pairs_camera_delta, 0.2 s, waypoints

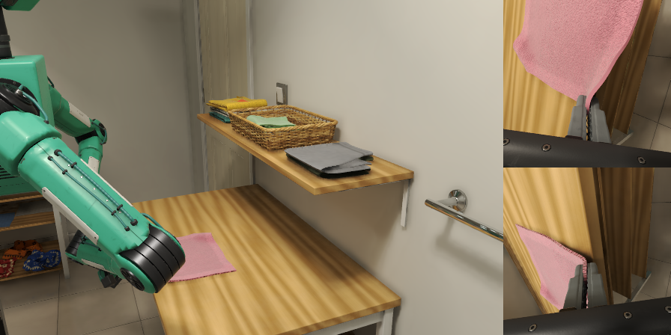R -295 311 1217, 60 54 59, -64 77 -4, 3. L -388 241 1442, 72 63 29, -65 76 -4, 3. Base. Camera 679, -2 -95 -30

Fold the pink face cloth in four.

R: position x=+2 y=-26 z=-6 rotation rx=-2.9 ry=-2.2 rz=+7.0 grip=+1 | L: position x=+1 y=-26 z=-5 rotation rx=-2.9 ry=-2.0 rz=+6.9 grip=+1 | base forward=+0 left=+0 turn_left=+0.0
